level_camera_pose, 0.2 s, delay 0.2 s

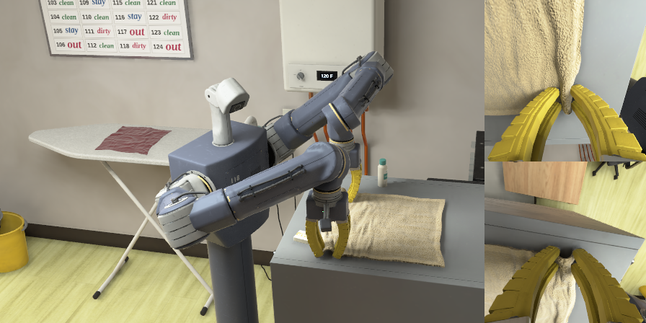R 130 939 1377, 0 100 0, -97 0 25, 20. L 196 939 1630, 0 100 0, -97 0 25, 15. Camera 946, -4 44 90, 100 8 0
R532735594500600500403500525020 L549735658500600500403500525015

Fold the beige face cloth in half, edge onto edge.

R535736594500600500403500525008 L551736657500600500403500525004
